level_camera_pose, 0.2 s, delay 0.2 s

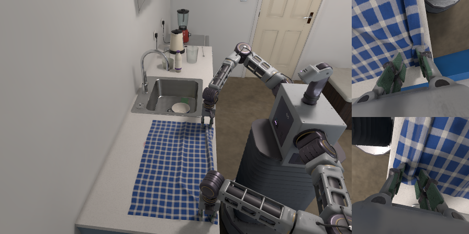R 199 912 1032, 0 100 0, -99 0 12, 36. L 132 911 441, 0 100 0, 99 0 -12, 36. Camera 1844, 0 64 77, 100 0 0
R550728508500600500401500512036 L533728360500600500599500488036

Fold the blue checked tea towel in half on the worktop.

R552728508500600500401500512049 L535728360500600500599499488049
